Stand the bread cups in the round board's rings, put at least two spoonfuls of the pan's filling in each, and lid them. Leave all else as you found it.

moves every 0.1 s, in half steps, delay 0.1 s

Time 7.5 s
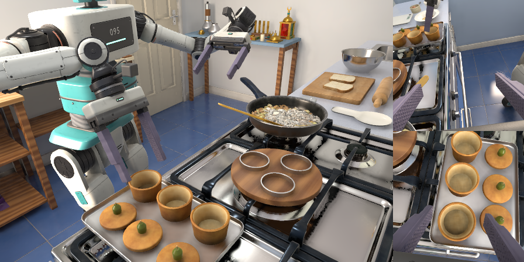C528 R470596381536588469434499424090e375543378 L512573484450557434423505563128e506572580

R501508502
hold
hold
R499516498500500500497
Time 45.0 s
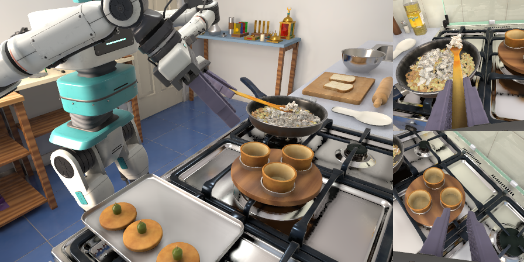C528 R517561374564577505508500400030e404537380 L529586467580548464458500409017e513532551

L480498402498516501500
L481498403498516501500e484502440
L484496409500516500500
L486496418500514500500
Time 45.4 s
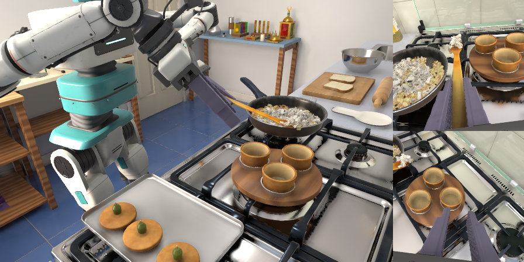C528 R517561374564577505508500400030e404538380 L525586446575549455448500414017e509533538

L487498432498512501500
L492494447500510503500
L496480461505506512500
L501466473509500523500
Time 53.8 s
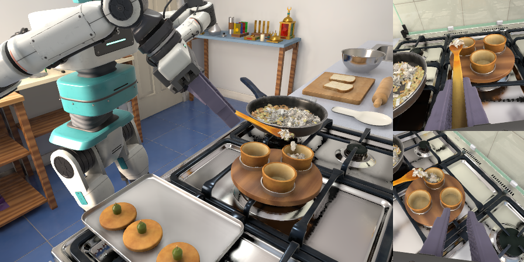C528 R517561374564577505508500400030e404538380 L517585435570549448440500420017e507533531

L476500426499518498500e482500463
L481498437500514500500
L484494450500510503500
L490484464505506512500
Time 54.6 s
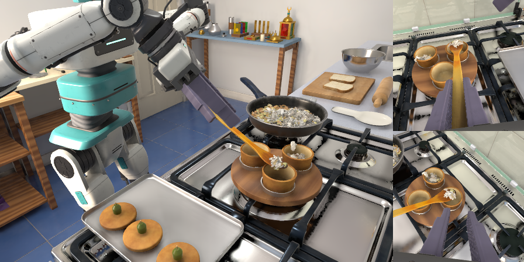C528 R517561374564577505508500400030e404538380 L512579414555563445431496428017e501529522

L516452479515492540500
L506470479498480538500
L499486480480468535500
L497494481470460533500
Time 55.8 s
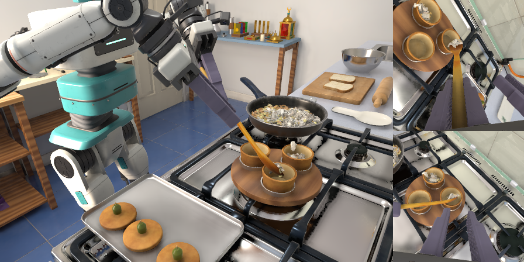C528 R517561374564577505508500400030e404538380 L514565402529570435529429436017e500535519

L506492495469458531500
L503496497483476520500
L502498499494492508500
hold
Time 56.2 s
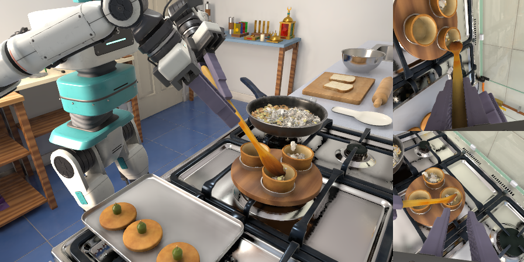C528 R517561374564577505508500400030e404538380 L515564401533564430556427460017e501538521

hold
hold
hold
L494500502504508489500
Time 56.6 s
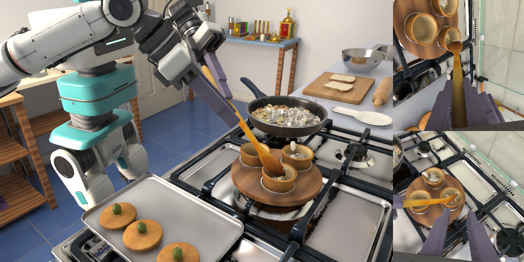C528 R517561374564577505508500400030e404538380 L515564401533564430556427460017e501538521

L488502505510516478500
L485506510518526466500
L483508514524536457500
L487508519527540451500
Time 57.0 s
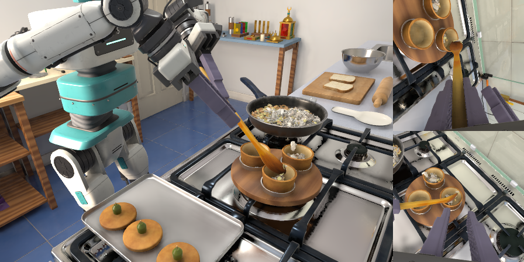C528 R517561374564577505508500400030e404538380 L512565402535564431534423446017e502535522

L492508528528540453500e508472519
L500502552527534461500e518466540
L510496580529524473500
L516492599528516484500
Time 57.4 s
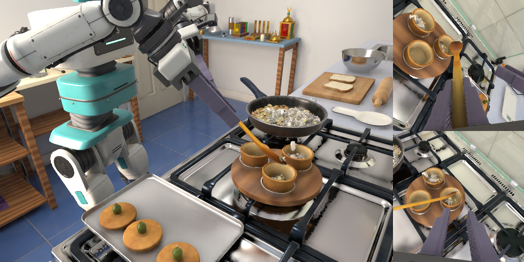C528 R517561374564577505508500400030e404538380 L511566409537565434496430429017e504530527

L518488608528510492500
L519488609527506495500
L519488609527504495500
L519488609527504495500e509470566
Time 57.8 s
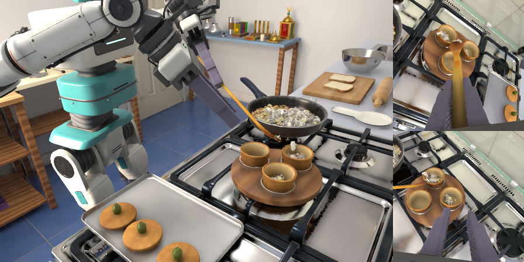C528 R517561374564577505508500400030e404538380 L515564432538574444482447417017e509524541

L518490611526504497500e506472569
L518492611526504497500
L518492611527506495500
L516492609527506495500
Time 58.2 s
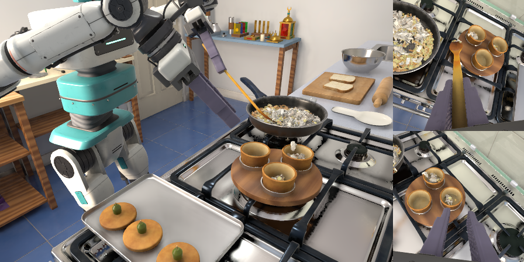C528 R517561374564577505508500400030e404538380 L520561459540582459476467409017e510518560

L516494609527504495500
L518494608527504495500
L517496606527504495500
L514506601526504497500
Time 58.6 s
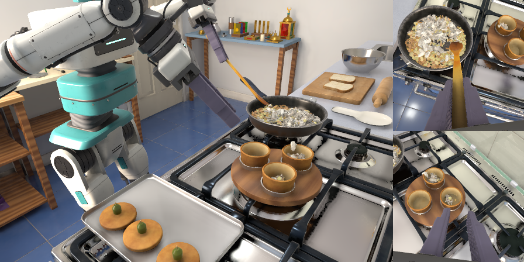C528 R517561374564577505508500400030e404538380 L523560482542587475470487405017e509516573

L514520588523504496500e492502549
L511546553514502498500e497512534
L510566518
L517568496502500499500
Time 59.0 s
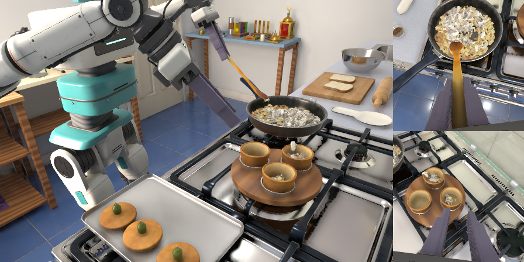C528 R517561374564577505508500400030e404538380 L526567498543589485468500405017e509520581

L528554490
L537532487497500497500
L542516485499500496500
L547508484499498496500
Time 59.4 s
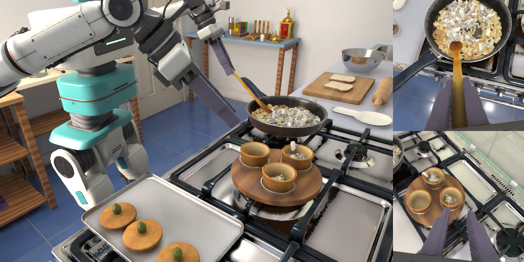C528 R517561374564577505508500400030e404538380 L531577496545588485468500405017e510524580

L547508484498500494500
L547506484498500494500
L544508487496500493500
L528520492494500484500
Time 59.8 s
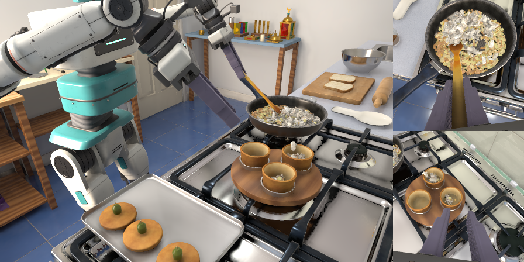C528 R517561374564577505508500400030e404538380 L543579492548586484468500405017e511526577

L509534498491500474500
L494542502490500469500
L487548503489500468500e502528509
L485548504490500467500
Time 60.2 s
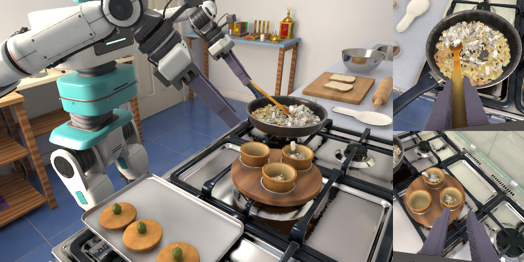C528 R517561374564577505508500400030e404538380 L544587492564574479468500405017e512532580

L487542503490500467500
L490526503490500469500
L491506502490500472500
L491480502493500480500
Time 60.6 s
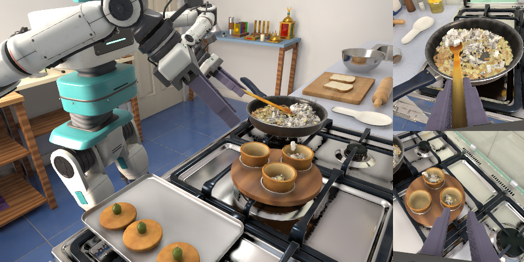C528 R517561374564577505508500400030e404538380 L541594493579555474468500405017e513540579

L491462502495500488500
L493456501498500494500e498480501
L494464502e498474501
L496478501e499486498
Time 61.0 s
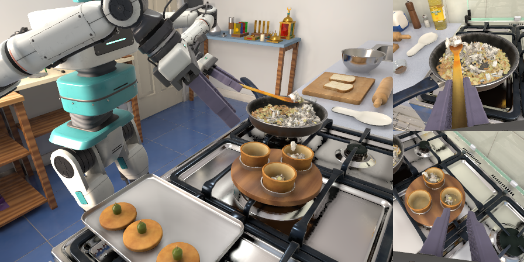C528 R517561374564577505508500400030e404538380 L540588493583548472468500405017e513538579

hold
hold
hold
hold
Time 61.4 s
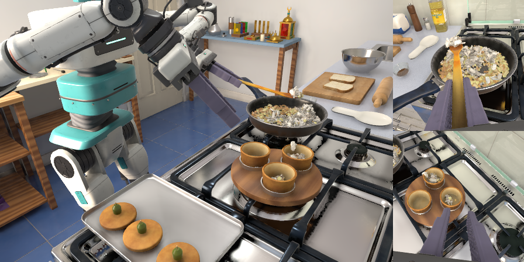C528 R517561374564577505508500400030e404538380 L539585493583548472468500405017e513536579

hold
L495506497
L490510488
L490490472503500510500
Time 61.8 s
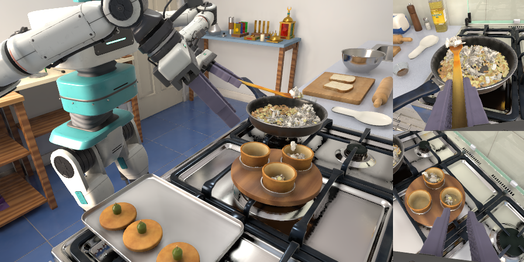C528 R517561374564577505508500400030e404538380 L538586493583548472468500405017e513537577

L496464467507500520500
L515450508509500526500
L528454549508502525500
L513472512502502514500e490474522
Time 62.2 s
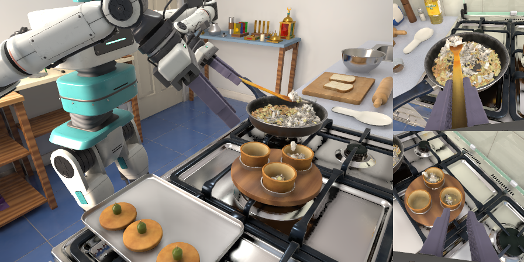C528 R517562374564577505508500400030e404538380 L540579491575562476468501405017e511530582

L488494458
L491520486500498487500
L506538547493500477500
L499548540491502474500
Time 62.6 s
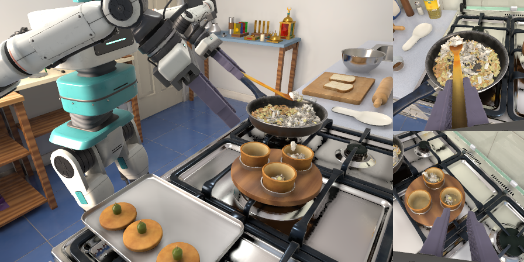C528 R517562373564577505508500400030e404538380 L539578489574562476468501405017e512529578

L484546493492500478500
L484528472496498485500
L493510485
hold
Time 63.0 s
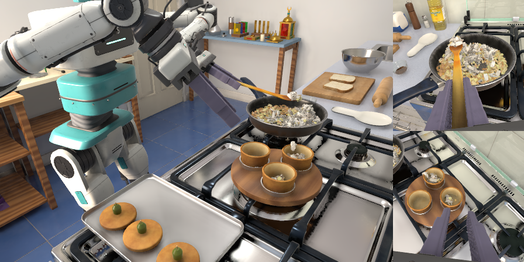C528 R517562373564577505508500400030e404538380 L538587492584547472468501405017e513538576

hold
hold
hold
hold
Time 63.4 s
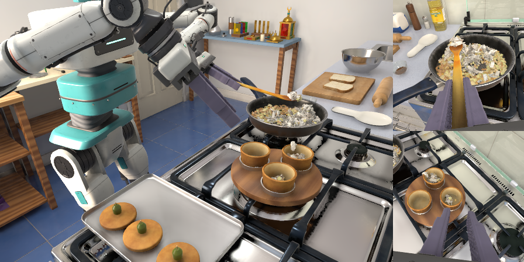C528 R517561374564577505508500400030e404538380 L538587492583548472468500405017e513538577

hold
hold
L494500492500502500500
L486500483500506500500
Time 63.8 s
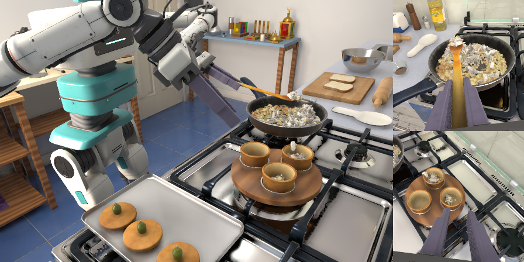C528 R517561374564577505508500400030e404538380 L538587492583548472468500405017e513538577

L477498472500508500500e502496475
L469498461500510500500e504494465
L460498450500512500500e504496452
L454498439500516500500
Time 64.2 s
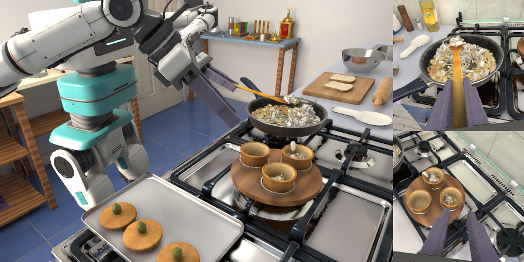C528 R517561374564577505508500400030e404538380 L532587485581548467462500407017e514538569

L448498432500518500500
L444498424500520500500
L443498423501520502500e495498436
L445496423500520503500e491492437
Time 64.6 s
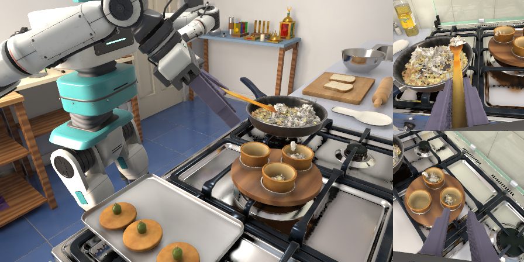C528 R517561374564577505508500400030e404538380 L520586469576548457450501413017e514538555

L447496422498520501500
L448498423500520500500
L452498428500518500500
L457498434498516501500
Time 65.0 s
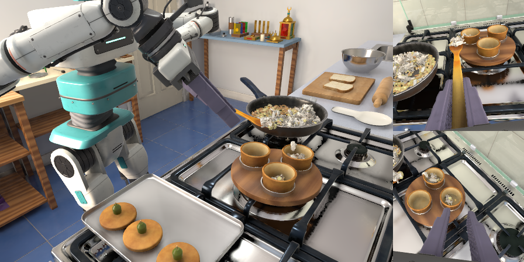C528 R517561374564577505508500400030e404537380 L510586455570549448440501420017e512538545

L465498446498514501500e486494462
L474494457501512502500e488490471
L483482467506506510500e494482487
L493468477512500521500
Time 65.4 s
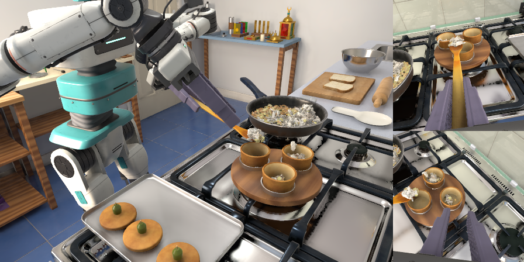C528 R517561374564577505508500400030e404537380 L501585441563551441431500427017e509536536

L503454479517498530500
L510446481520496536500
L516446481518494540500
L516452479512490539500
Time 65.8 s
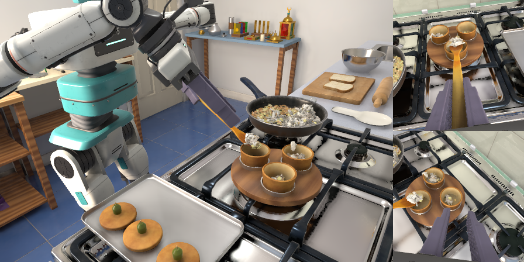C528 R517561374564577505508500400030e404538380 L503575437549572451434494425017e507529534

L508470478495480538500
L498486479479468534500
L495492478469458534500
L495492478467456536500
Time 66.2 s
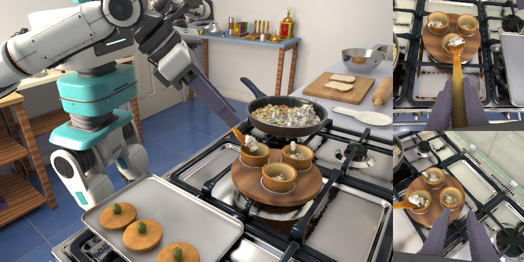C528 R517561374564577505508500400030e404538380 L504569433536581454449476417017e506530532

L496492477467456536500
L498490479466456537500
L500490482464456538500
L503490485464454538500
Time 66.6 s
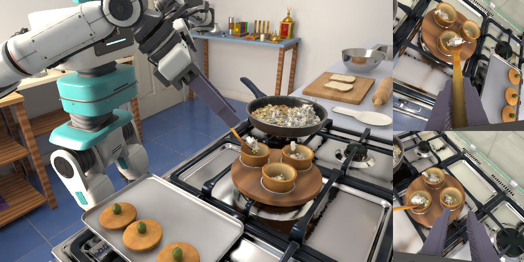C528 R517561374564577505508500400030e404538380 L503567427530577444495442418017e508538533

L504490486461448538500
L504490489460446539500
L506492492461450538500
L508492494466458531500
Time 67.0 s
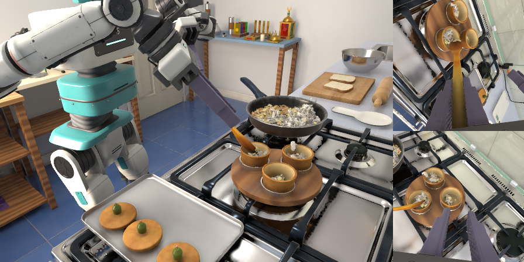C528 R517561374564577505508500400030e404538380 L504565425532568434541427445017e508547534

L505496496481476518500
L502498499494492505500
hold
L500500500500500500500
